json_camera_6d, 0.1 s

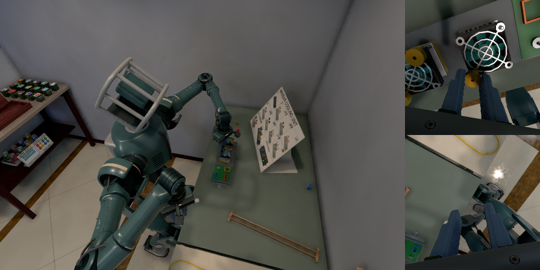R -83 283 772, 2 72 69, -89 33 -32, 31. L 114 63 1243, 2 72 69, -72 50 -49, 20. Base. Camera 1011, -2 -72 -69
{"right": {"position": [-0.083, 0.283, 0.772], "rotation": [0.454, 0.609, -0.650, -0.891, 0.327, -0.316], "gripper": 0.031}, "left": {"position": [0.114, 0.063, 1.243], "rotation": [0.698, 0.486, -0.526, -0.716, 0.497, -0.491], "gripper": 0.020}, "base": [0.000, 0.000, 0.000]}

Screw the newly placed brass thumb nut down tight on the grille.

{"right": {"position": [-0.083, 0.284, 0.772], "rotation": [0.454, 0.610, -0.649, -0.891, 0.326, -0.316], "gripper": 0.031}, "left": {"position": [0.115, 0.065, 1.241], "rotation": [0.563, 0.564, -0.604, -0.826, 0.405, -0.392], "gripper": 0.000}, "base": [0.000, 0.000, 0.000]}
